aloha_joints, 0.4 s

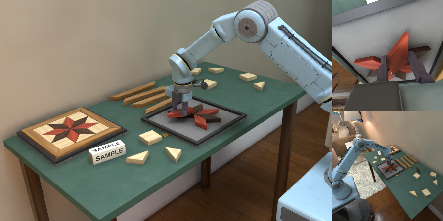R joints -12 47 -9 82 -7 60 -105, 654 72 54, 0 0 -100, 100 -2 0, 40. Torso joints 462. Base. Camera -181 957 659, 65 -62 -44, -70 -71 -4
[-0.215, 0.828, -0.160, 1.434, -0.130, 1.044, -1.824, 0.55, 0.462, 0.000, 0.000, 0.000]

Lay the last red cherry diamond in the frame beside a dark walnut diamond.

[-0.219, 0.831, -0.155, 1.433, -0.133, 1.040, -1.827, 0.44, 0.462, 0.000, 0.000, 0.000]
